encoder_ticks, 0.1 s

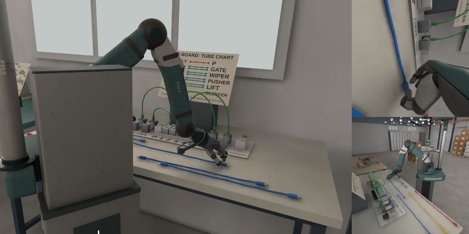R joints 103 42 122 -39 -58, -85 -542 14, -60 -34 -72, 49 -87 0, 9, tips 18 30 106, 18 64 108, 6 43 74. Torso joints 648. Base. Camera -801 168 502, 80 -52 -29, -53 -84 4
3219,2529,3437,1606,1391,9,18,30,106,18,64,108,6,43,74,648,0,0,2048

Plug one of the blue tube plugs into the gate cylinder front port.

3218,2555,3424,1591,1392,9,18,31,105,17,64,108,6,44,73,648,0,0,2048
